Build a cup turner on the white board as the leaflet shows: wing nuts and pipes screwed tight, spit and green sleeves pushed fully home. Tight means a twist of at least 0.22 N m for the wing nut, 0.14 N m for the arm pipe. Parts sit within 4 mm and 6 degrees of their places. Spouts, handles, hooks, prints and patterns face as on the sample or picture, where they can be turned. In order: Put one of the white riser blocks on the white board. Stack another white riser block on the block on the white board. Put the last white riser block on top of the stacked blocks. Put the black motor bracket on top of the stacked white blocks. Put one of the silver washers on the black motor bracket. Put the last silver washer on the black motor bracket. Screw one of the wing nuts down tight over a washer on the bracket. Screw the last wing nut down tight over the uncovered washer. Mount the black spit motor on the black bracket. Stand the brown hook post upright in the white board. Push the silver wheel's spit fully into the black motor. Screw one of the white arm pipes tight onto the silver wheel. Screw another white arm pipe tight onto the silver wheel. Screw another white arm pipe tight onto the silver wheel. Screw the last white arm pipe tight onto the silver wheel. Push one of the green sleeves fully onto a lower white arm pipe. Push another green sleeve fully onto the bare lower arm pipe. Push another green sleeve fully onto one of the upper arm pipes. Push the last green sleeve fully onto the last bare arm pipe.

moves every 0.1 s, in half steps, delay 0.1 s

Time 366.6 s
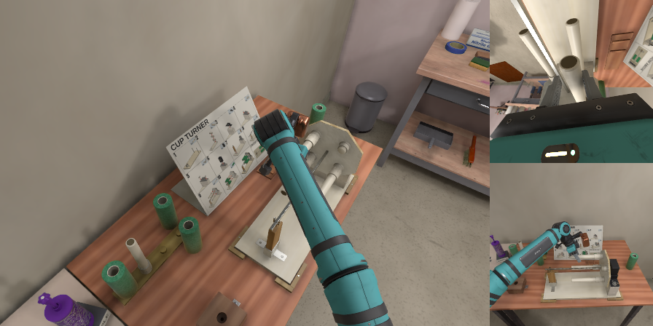C549 R546677406544587523421526555040

R506490492448502426500
R505488493458502441460
R502490493474502462500
hold
R502494496495500491500
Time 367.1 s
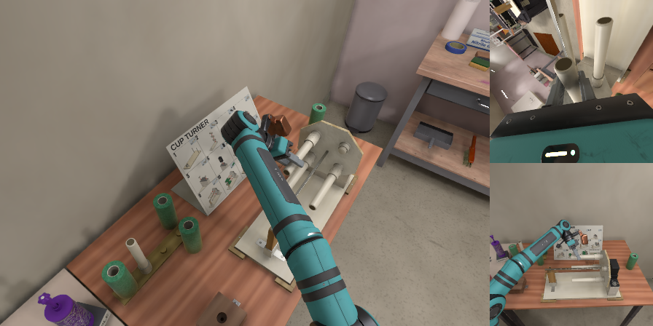C549 R548677405579561498445574539026

R502496496499500498500
R500498497507500508500
R499500498514500519500
R499500498526500536500
R497500500536500550500
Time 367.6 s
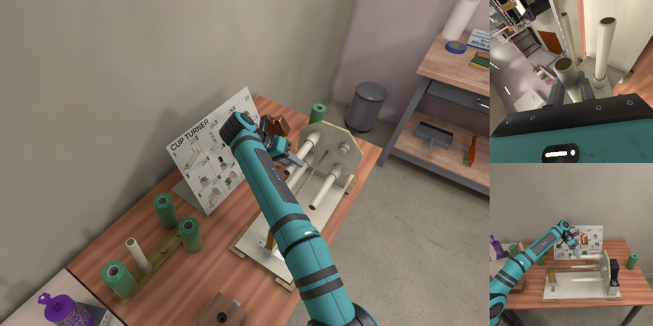C549 R548676405580560497446575538026

R497498500543500561500
R496498501547500565500
R494496502548502567500
R493496501547502565500
R494494500542502557500
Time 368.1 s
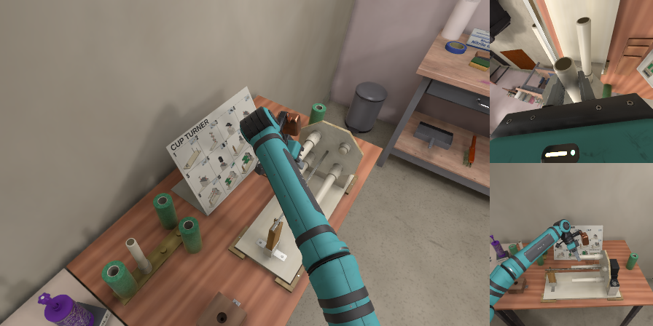C549 R547677406551584518423536553026

R497494500533502546500
R497494500521502530500
hold
R500496497505502506500
hold
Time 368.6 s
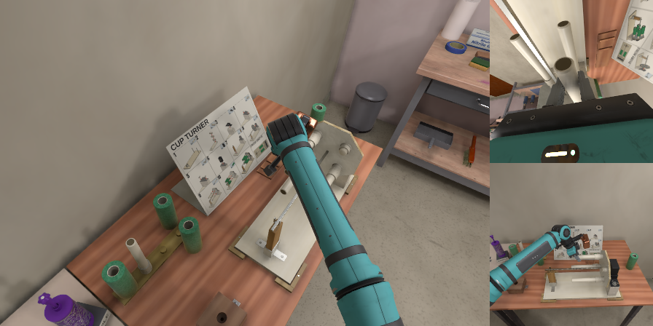C549 R546677407526590535418501557026

hold
hold
R502496496500500500515
hold
hold
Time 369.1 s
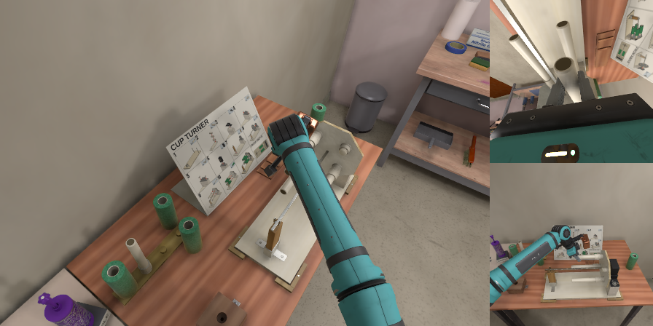C549 R546677407525590536418500557031

hold
hold
hold
R502496499491500487500
R502498499481500472500
R500498500466500450500
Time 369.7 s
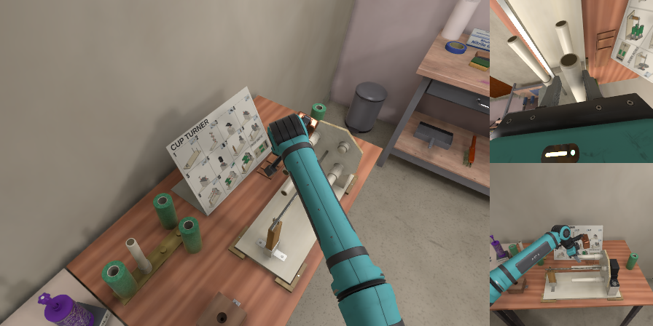C549 R546677406525590536418500557041

R501498502453500432500
R500494500446502420500
R500490500443502417500
R499488498448502426500
R499488498458502441500
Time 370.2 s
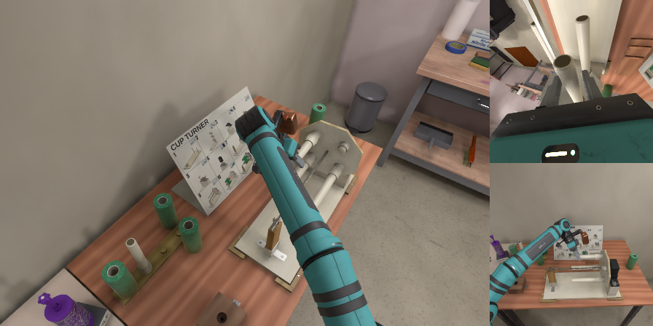C549 R546677407563577510430551549041

R493498501474502462500
R491508502
R502522496495500491500
R518530487497500497500
R530536479
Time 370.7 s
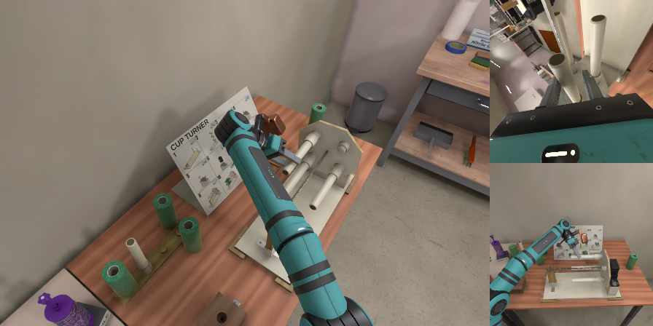C549 R545677408582558497447576538042

R535536477
R534522478
R524500484
R496470501
R468450518
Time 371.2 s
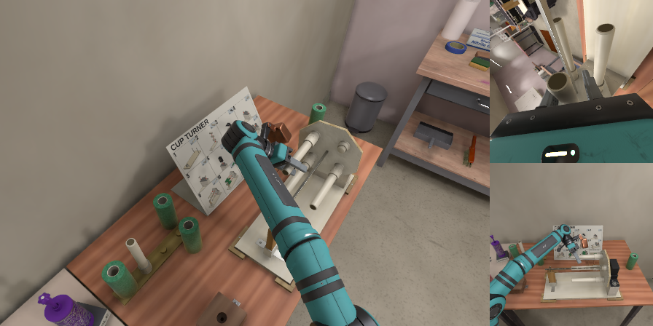C549 R550682404582557496448577537041

R457460524
R465488520
R493514504
R516526488
R531536481
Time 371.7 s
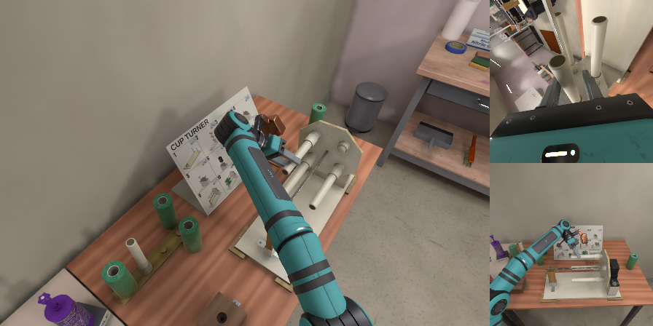C549 R545678408582558496448577537042

R538538477
R535522480
R528504483
R513486491
R497470497
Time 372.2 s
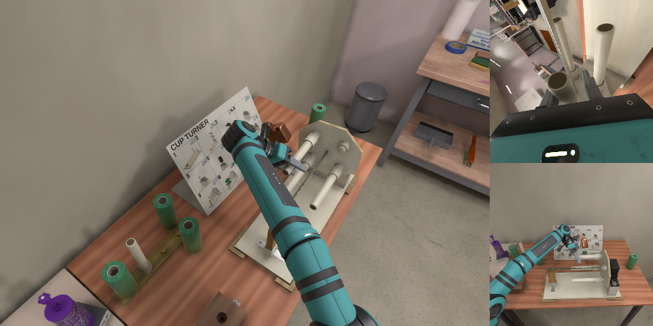C549 R550682404582557496448577537041

R484464503
R481464506500500500460
R486474505
hold
hold
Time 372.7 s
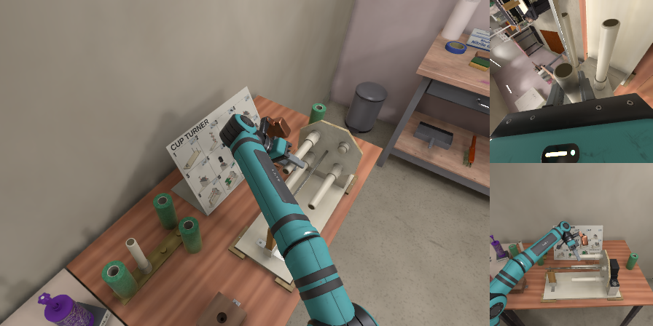C549 R548677405582558496448577537026

R496492495501500502500
R495492497508500509500
R495494497516500521500
R493496498527500537500
R492498499536500550500
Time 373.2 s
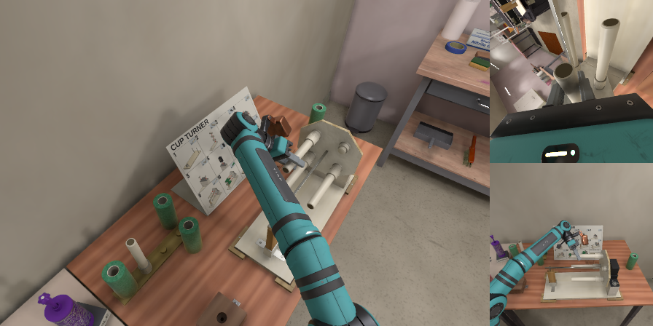C549 R548677405579561497445574539026

R490496501544500560500
R490496501547500565500
R489496502550498568500
R489494502547498568500
R491494502542498559500
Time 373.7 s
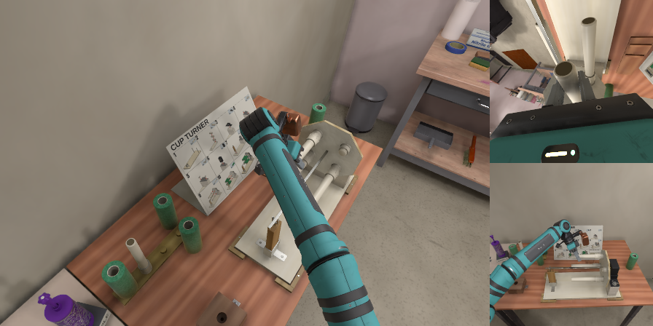C549 R547678406553583517424536554026

R493494501532500549500
R494494500521500532500
hold
hold
hold
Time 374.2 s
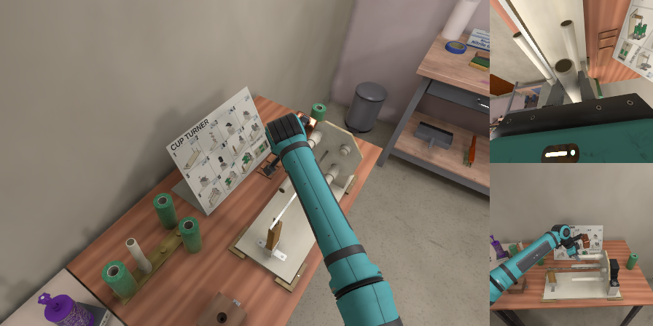C549 R546677407527590535419502558026

hold
R502496496501498502514
hold
hold
hold
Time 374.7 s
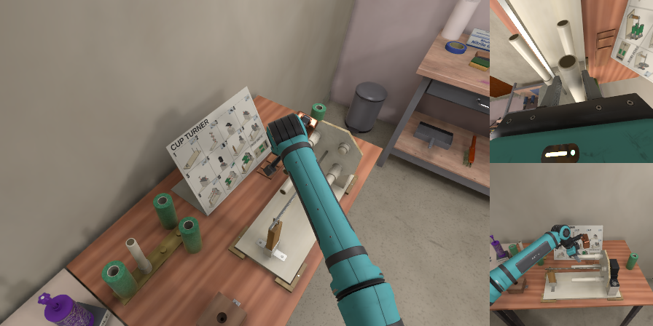C549 R546677407526590536418501558040

hold
hold
hold
hold
R503500497
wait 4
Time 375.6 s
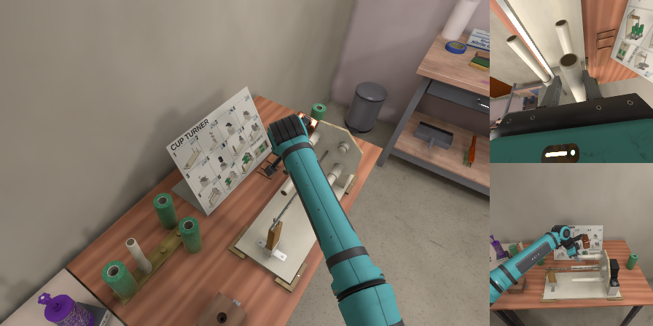C549 R546677407526590536418500557040

R499488493
R495474488
R484452479500500503500
R471436467498502504500
R445426455495504512500
R419426444490508519500
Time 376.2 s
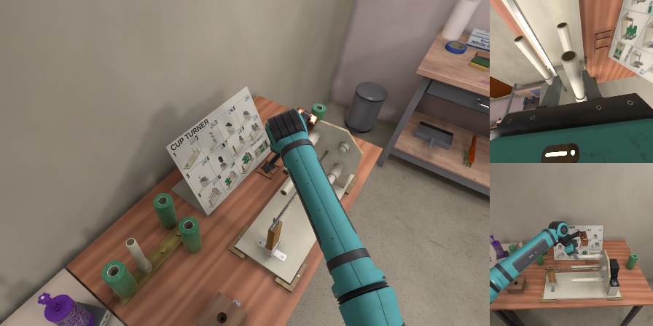C549 R543670403525590535418499558040

R389430435486512526500
R367438428482514531506
R352450423479514537500
R346464419478516538500
R342482418476516540500
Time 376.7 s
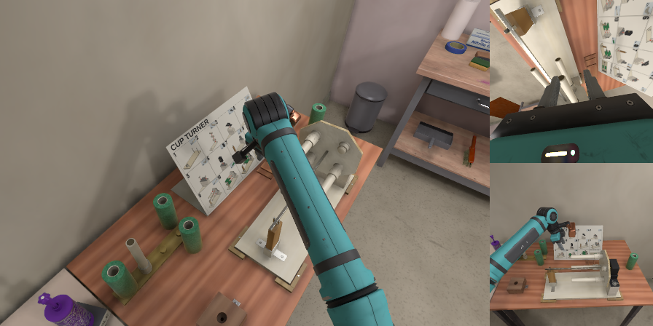C549 R519658391509596525425490565046

R339498418475516538500
R339510418473516539500
R338516416472516538500
R338518416471518536500
R338518416469518535500
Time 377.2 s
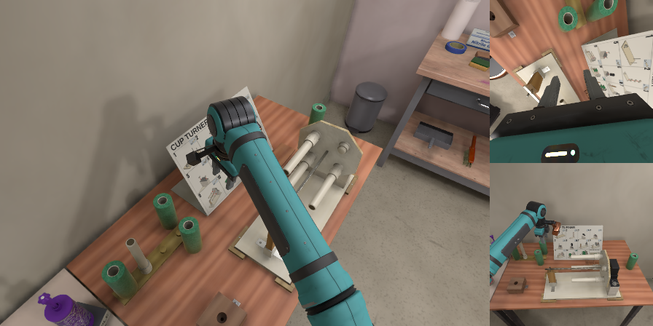C549 R491658377488599510435485574046

R338520416469516535500
R341526416469516535500
R345538418468516533500
R351552421467516532500
R359564424465514530500
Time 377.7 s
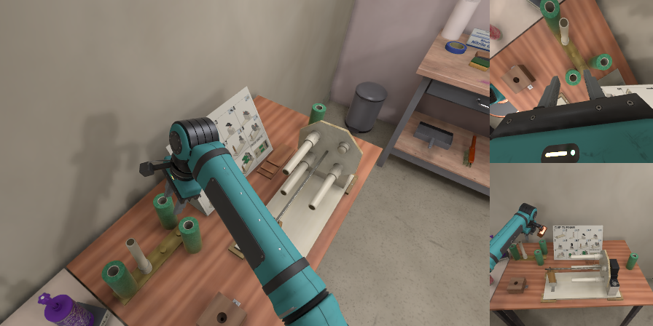C549 R456665359464593491448488585046

R368570429465514530500
R385566439470512526500
R404558449474512522500
R430542463482508516500
R456526475488506511500
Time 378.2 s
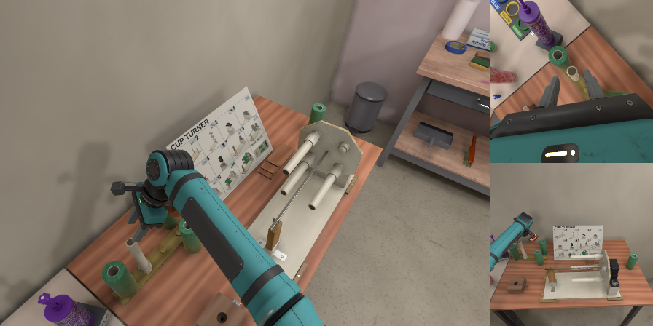C549 R433676348449583478456497590046

R478512487
hold
R497500497498500501500
hold
hold
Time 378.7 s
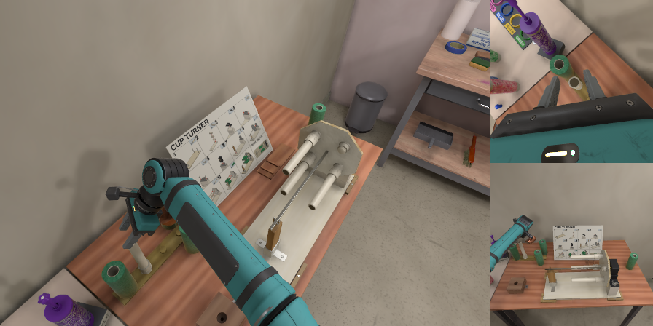C549 R427680345444579475459500591046

hold
R502508496
R502520496
R500544497
R500564497
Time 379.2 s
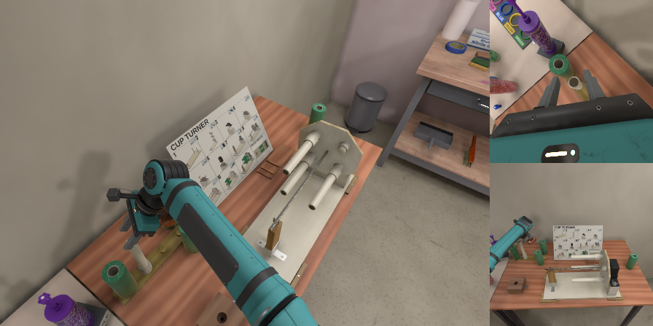C549 R427682345444579474459500591046

R500572497
R500570497
R503550497
R502532499
hold
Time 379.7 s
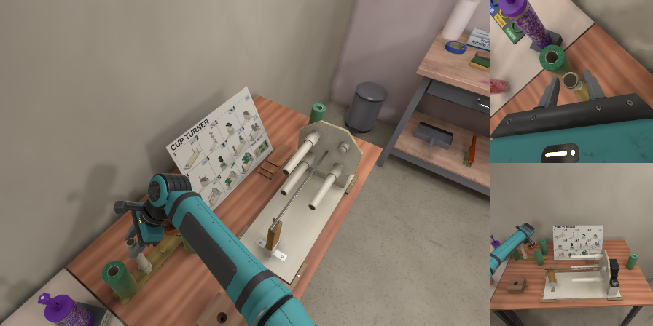C549 R427695345444579474459500591046

R500504497
hold
R502498496501500502460
R503498497501500502460
R503498497500500500460
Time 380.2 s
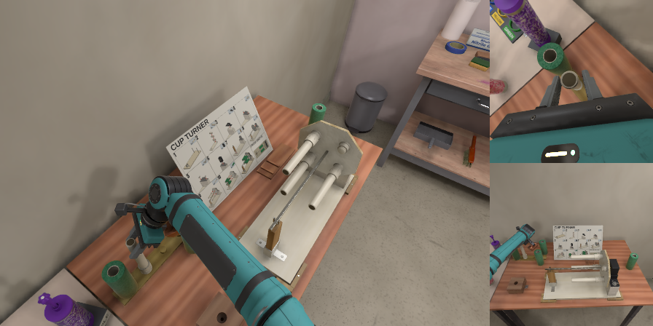C549 R427697345444579475459500591030

hold
hold
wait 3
R500490497
R500482497
R500466497
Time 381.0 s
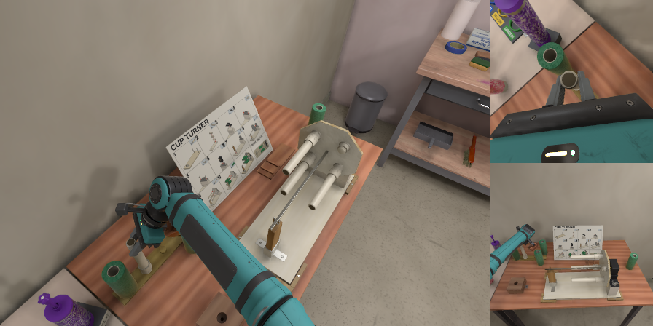C549 R427697345444579474459500591026

R502454499
R502444499
R503442497
R502450496
R502462496
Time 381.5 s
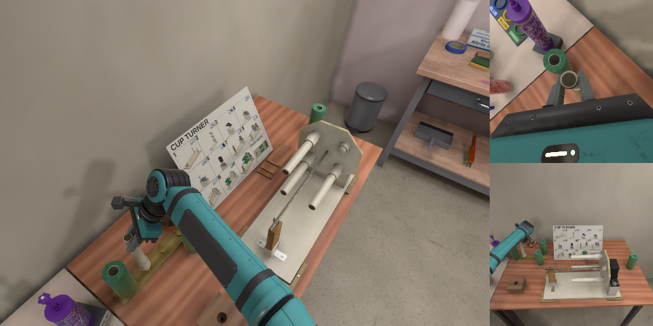C549 R427689345444579475459500591026

R500476497
hold
hold
hold
hold
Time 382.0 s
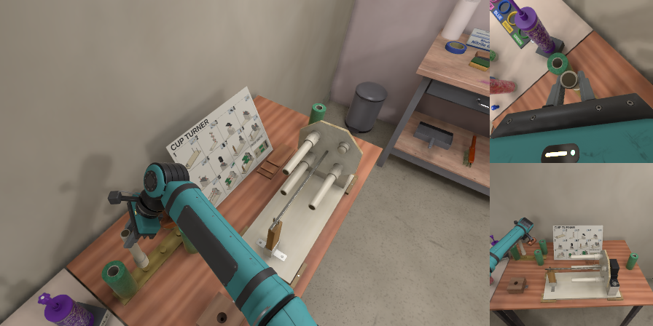C549 R427684345444579474459500591026

R513482499
R527466503
R550434509
R571406514
R589380520
R601368521
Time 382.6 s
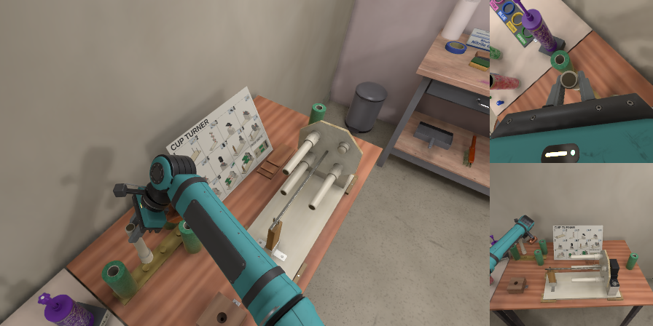C549 R431679346444579474459500591026

R608364522502498499500
R613370523505496496500
R624390526515490484500
R640416532526484469500
R659448536541472450500
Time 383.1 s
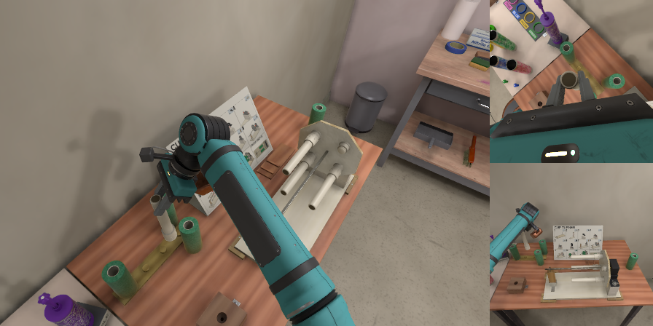C549 R452654351445580475458499591026

R676472542549464435500
R687484546555456423500
R692486549552454414500
R695484549548452410500
R695486549543452406500
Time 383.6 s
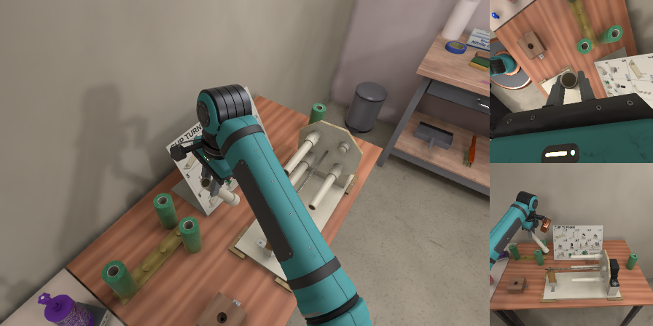C549 R488645360488599497435494576026

R691494548534454406500
R681508546529458408500
R665538542521464415500
R649566536516468425500
R635592533511474431500
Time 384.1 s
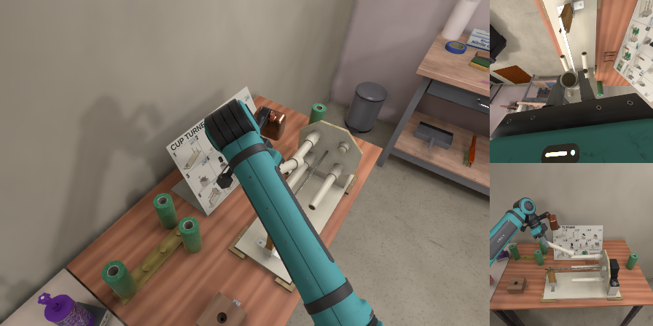C549 R521645369539589522420521557026

R627608529510476435500
R619614529507480438500
R613608528504482444500
R596588530503486455500
R576564532502490466500
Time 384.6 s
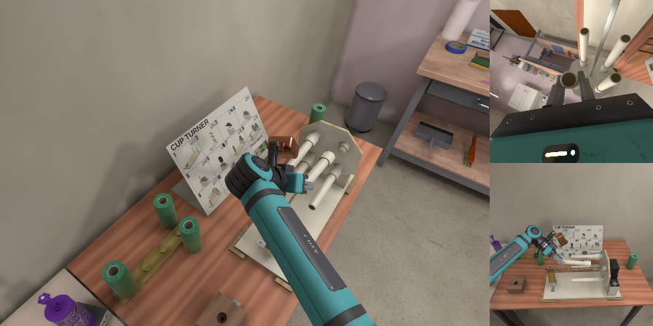C549 R550666377571559538430555546026

R552538529
R530520522
R516506512
hold
hold
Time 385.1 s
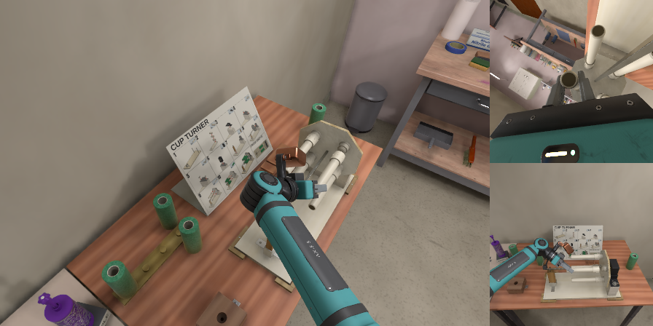C549 R560674382578548541437564544026

hold
R503496503
R504496507502500499500
R506496513502502499500
R509496516
R512496519
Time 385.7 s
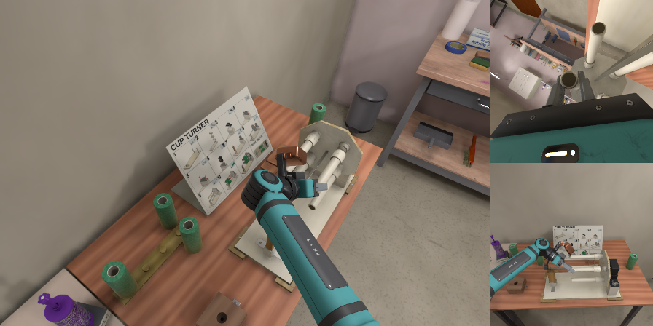C549 R561674384578547542437564544026

R513496518
R512496514
R509496511
hold
hold
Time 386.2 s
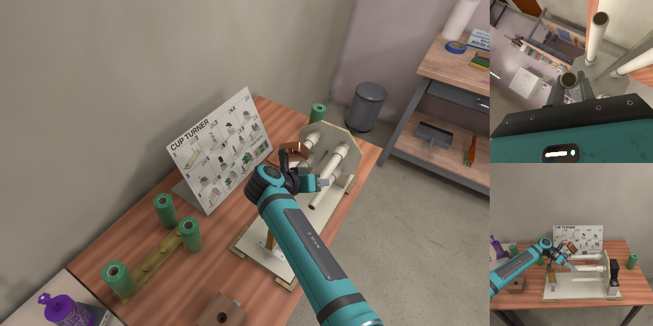C549 R563674388578547541438564545026

hold
R503498500505500506500
R503498500511500512500
R501498502518500524500
R501500502525500534500
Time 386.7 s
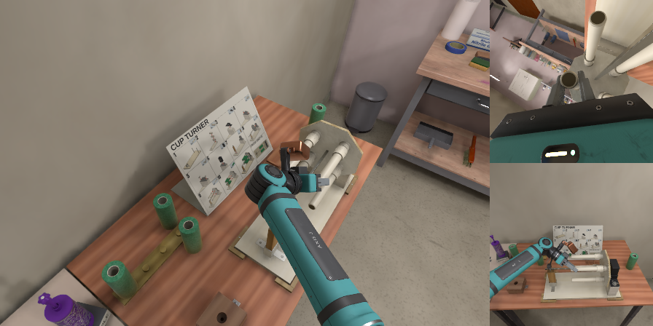C549 R563674388577548542436562546026

R501500502531500542500
R501500502534500545500
R501498502530502537500
R500498500522502528514
R500498500515502517500
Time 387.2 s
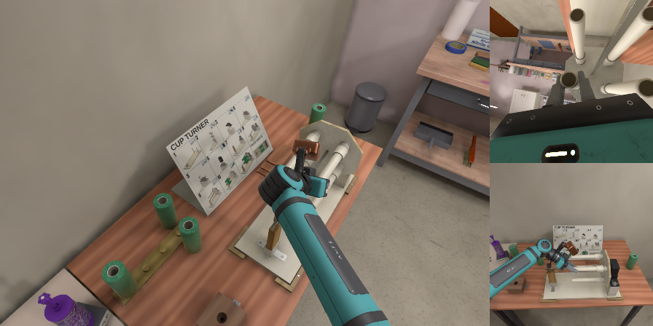C549 R563674388562559553423532555026

hold
hold
R502496496498500501500
R506498500489502502500
R508500503476506506500
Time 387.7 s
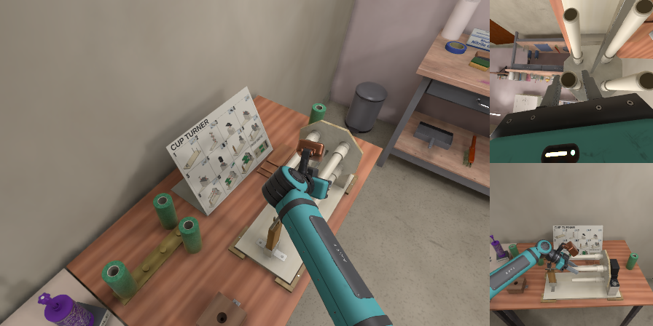C549 R563674389559559555422526556040

R512500508455514510500
R514500509438520514500
R512498514427526517500
R509496513424530516500
R504492510434528513500
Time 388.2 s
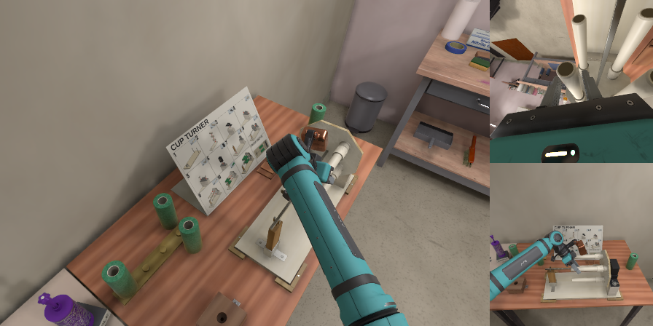C549 R565675391558578524425539554040

R501492507450522510500
R494498505468514506500
R488506505
R497524500
R510536494
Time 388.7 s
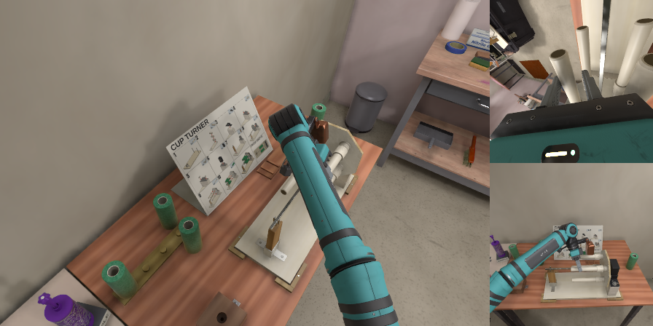C549 R564675393554584494429550550040

R521550487
R525554486
R525538486
R519512488
R500470500
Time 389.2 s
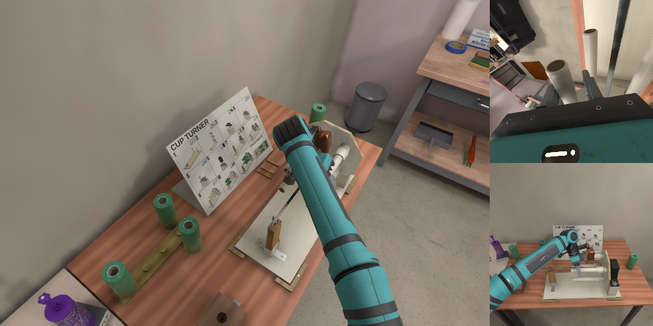C549 R568682391555583493430550550041

R478436511
R468440515
R471470515
R490508506
R509532495
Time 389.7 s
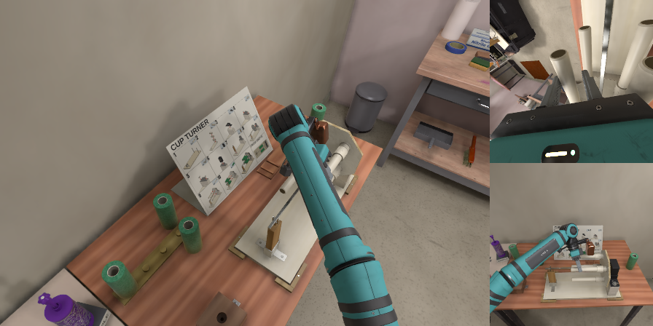C549 R564675393554584493429550550040

R519548488
R525554486
R525538486
R521514487
R500470500
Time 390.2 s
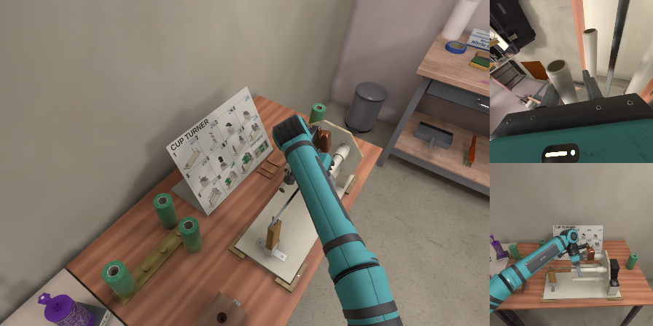C549 R568682391555583493430550550041

R480438510
R468440515
R471472515
R490510506
R509532495
